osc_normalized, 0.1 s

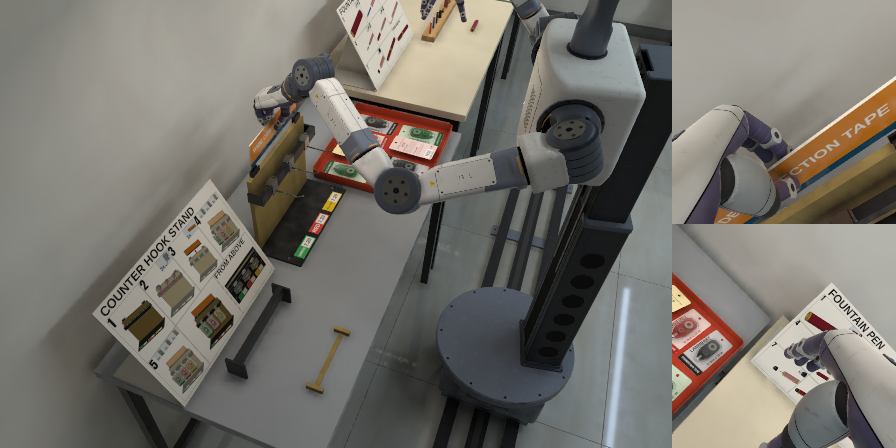R 348 -519 357, 0 0 -100, 100 0 0, 96, tips 15 -12 123, 21 106 124, 4 106 125, -13 107 122, -28 104 102. L 724 40 317, 10 -3 -99, -97 23 -10, 0, tips 15 -38 124, 24 -53 125, 6 -52 124, -10 -43 56, -22 -42 51. Base. Camera 343 1162 1182, 14 -68 -72, -98 -19 0

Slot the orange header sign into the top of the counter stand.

[0.000, 0.000, 0.000, 0.000, 0.000, 0.000, -1.00, 0.000, 0.000, 0.000, 0.000, 0.000, 0.000, 0.000, 0.000, 0.000, 0.000, 0.000, 0.000, 0.000, 0.000, 0.000, 0.000, 0.000, -0.009, 0.003, 0.012, 0.001, 1.00, 0.000, 0.000, 0.000, 0.000, 0.000, 0.000, 0.000, 0.000, 0.000, 0.000, 0.000, 0.000, 0.000, 0.000, 0.000, 0.000, 0.000, 0.000]
